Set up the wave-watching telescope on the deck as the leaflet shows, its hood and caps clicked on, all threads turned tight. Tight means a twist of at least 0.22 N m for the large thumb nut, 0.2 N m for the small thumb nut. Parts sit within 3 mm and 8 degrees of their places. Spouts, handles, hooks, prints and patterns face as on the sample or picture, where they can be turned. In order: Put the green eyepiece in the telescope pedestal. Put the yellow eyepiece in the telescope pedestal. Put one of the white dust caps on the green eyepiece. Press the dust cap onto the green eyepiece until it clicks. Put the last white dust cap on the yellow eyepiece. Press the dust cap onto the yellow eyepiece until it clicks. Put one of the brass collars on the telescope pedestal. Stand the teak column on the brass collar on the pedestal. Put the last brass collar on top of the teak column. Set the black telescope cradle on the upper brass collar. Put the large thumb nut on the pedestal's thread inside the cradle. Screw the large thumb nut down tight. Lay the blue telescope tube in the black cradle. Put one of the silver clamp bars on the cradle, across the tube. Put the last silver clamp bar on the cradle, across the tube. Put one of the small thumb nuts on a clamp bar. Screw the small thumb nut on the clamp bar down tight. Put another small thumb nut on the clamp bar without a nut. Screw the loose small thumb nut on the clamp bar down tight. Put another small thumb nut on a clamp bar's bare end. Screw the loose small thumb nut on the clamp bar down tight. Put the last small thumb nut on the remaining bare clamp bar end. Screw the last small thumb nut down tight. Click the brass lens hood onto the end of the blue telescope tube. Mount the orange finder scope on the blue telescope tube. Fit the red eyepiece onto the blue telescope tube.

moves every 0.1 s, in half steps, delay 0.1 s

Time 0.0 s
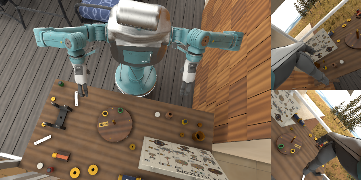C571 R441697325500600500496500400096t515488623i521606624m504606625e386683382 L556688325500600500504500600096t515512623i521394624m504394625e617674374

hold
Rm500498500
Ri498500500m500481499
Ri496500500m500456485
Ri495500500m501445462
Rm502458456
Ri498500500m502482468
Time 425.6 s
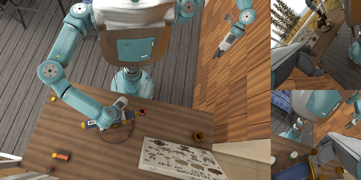C571 R483725302501600500561499579015t515526624i515566625m507544574e415661319 L616707378500600500556500583033t515486624i515420625m506456574e606633457

R497500499499594503500t501517496i502485495
R497500499500604500500m500500497e428470535
R497500499499600498500t503515496i502485495m500500497
R498500501499590498500m500500497e465444525
R500500500499574498500m500500497e491430515 Le500498500
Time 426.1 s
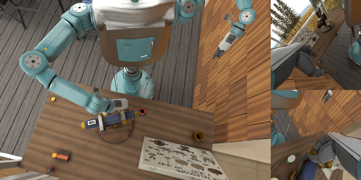C571 R483725302499600500599501512011t514529624i516564625m507544569e401655326 L616707378500600500556500583033t515486624i515420625m506456574e606633457

R500500500499558498500m500500497
R498500501500550500500e515438504
R499500503500548500500m500500497e508470503
R499500503502550499500
R499500503502560499500
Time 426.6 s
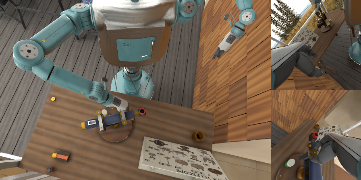C571 R483725302500600500593500463011t514529624i516564625m507544565e401640328 L616707378500600500556500583033t515486624i515420625m506456574e606633457

R499500503500570500500t504514496m500501498
R500500500500580500500
R500500500500596500500e527538477
R500500500500610500500
R501500502498616501500e583528456
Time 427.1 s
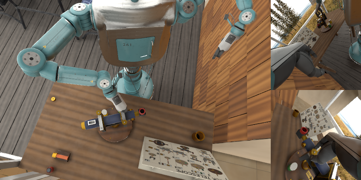C571 R483726302500600501547501412011t514529624i516564625m507545563e400650326 L616707378500600500556500583033t515486624i515420625m506456574e606633457

R501498502498616501500
R501498502500616500500e604526464
R501500502501618502500e603520471
R501500502501618502500e607490480
R501498502501612502500t503510497i501489497e598468489
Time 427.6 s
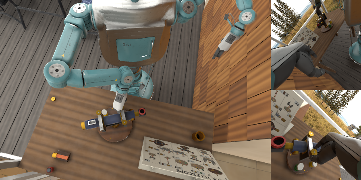C571 R483726302501600500449500414011t514529624i516564625m507545563e423657317 L616707378500600500556500583033t515486624i515420625m506456574e606633457

R501498502501594502500t501503499i500497499e575480495
R501498502501570502500t500499500i500501500
R501498502503538501500t500499500i500501500
Rt500498500i500501500
Rt500498500i500502500
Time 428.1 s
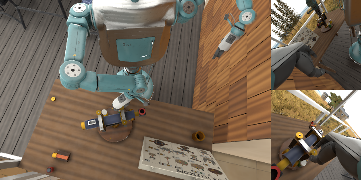C571 R483725302500600499409500458014t514527624i515566625m507545563e438654316 L616707378500600500556500583033t515486624i515420625m506456574e606633457

Rt500495500i500505500m500499502
Rt501495500i500506500m500499506
Ri500504500
Rm500500506
R500500500500492500500t500499501m499500506
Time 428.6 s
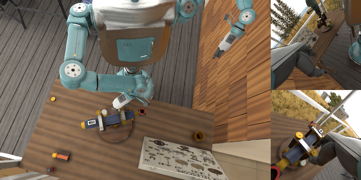C571 R483725302500600500409500459022t515522624i515572625m507544568e439654316 L616707378500600500556500583033t515486624i515420625m506456574e606633457

R500500500500476500500
R500500500500450500500m500500503
R497500499500420500500m500500502e460470505
R498500501500402500500
R500500500500396500500
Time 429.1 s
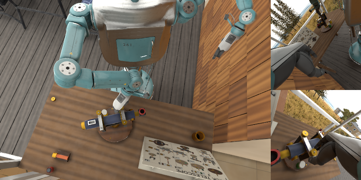C571 R483725302500600500434500425023t515521625i515573625m506544574e434651316 L616707378500600500556500583033t515486624i515420625m506456574e606633457

R500500500500396500500e422470517
R500500500500396500500
R501500502500396500500e410478529
R498500501500396500500
R498500501502396499500
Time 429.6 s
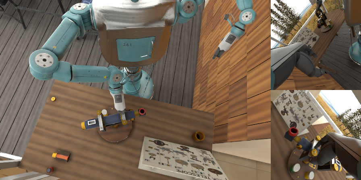C571 R483725302499600500521500402023t515521625i515573625m506543574e414645321 L616707378500600500556500583033t515486624i515420625m506456574e606633457

R498502501502396499500e437488535
R499500498502414499500
R501498497499442498500
R503498497499462498500
R502500499502470499500
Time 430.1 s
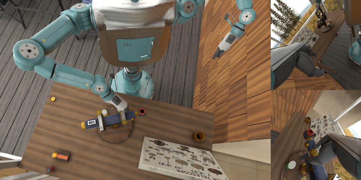C571 R483725302500600500581500441023t515521625i515573625m506544574e402639328 L616707378500600500556500583033t515486624i515420625m506456574e606633457

R500500500502472499500
R500500500500470500500
R498500501501470502500e543454498
R498500496499474503500e525478497
R501500497500476500500
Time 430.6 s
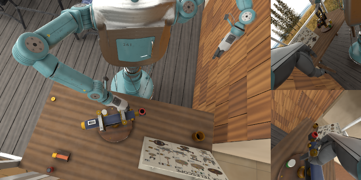C571 R482725302499600500593501464023t515521625i515573625m506544574e409629328 L616707378500600500556500583033t515486624i515420625m506456574e606633457

R503500501499476498500
R501500502500474500500
R498500501500476500500
R498500501500476500500
R500500500500476500500e476554500
